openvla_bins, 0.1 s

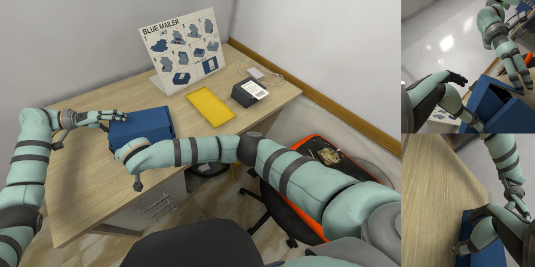R -233 88 562, 6 24 97, -97 -22 11, 54, tips 13 7 104, 18 72 105, 3 75 105. L -296 -26 564, 60 29 74, -76 51 42, 81, tips 6 10 101, 17 -89 104, 3 -90 105. Base. Head -12 47. Camera 573, 3 -57 -82

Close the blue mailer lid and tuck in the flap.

128 128 130 128 128 128 173 128 128 128 128 128 128 128 128 128 128 127 128 128 125 123 255 128 128 128 128 128 128 128 128 128 128 128 128 128 128
